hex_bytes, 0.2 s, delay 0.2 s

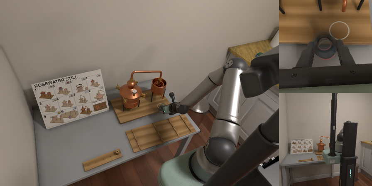R 247 963 835, -35 73 58, 86 1 51, 42. Base. Camera 1038, 6 70 71, 100 -9 0

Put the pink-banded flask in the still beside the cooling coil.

8008188187F97FF80EB47800800800
